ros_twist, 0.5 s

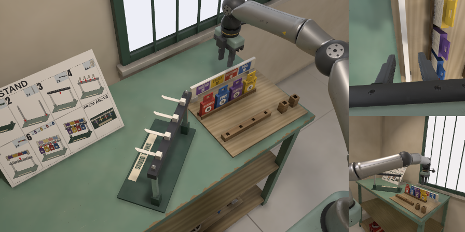R 714 -130 149, -1 2 -100, -100 1 1, 40. Camera 25 591 980, 53 -37 -76, -58 -82 0

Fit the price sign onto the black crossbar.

twist: {linear: {x: 0.002, y: -0.009, z: -0.024}, angular: {x: -0.03, y: -0.01, z: -0.03}}
gripper: {position: 0.040}
